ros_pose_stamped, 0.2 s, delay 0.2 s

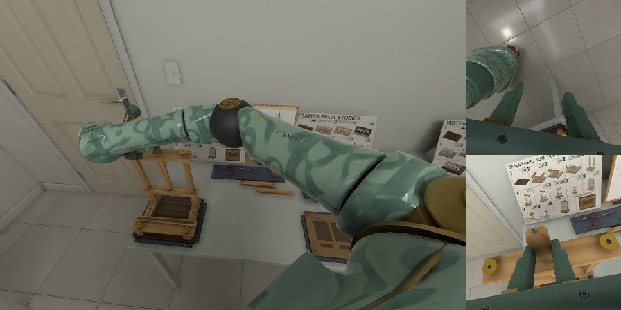R 640 -105 385, 58 -51 -63, -66 -76 0, 23. L 354 402 368, -1 0 -100, 98 18 -1, 54. Base. Head -35 42. Camera 98 -48 767, 61 -43 -67, -57 -82 0
right_pose: {position: {x: 0.6403, y: -0.1054, z: 0.3852}, orientation: {x: 0.847, y: -0.315, z: 0.400, w: 0.151}}
right_gripper: {position: 0.0227}
left_pose: {position: {x: 0.3543, y: 0.4016, z: 0.3683}, orientation: {x: -0.641, y: -0.768, z: 0.003, w: 0.003}}
left_gripper: {position: 0.0542}
base: {forward: 0.0000, left: 0.0000, turn_left: 0.000}
head: {pan: -0.610, tilt: 0.733}

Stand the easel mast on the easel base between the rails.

right_pose: {position: {x: 0.6397, y: -0.1052, z: 0.3759}, orientation: {x: 0.847, y: -0.316, z: 0.400, w: 0.149}}
right_gripper: {position: 0.0002}
left_pose: {position: {x: 0.3540, y: 0.4014, z: 0.3684}, orientation: {x: -0.641, y: -0.768, z: 0.003, w: 0.003}}
base: {forward: -0.0001, left: 0.0002, turn_left: 0.000}
head: {pan: -0.609, tilt: 0.733}
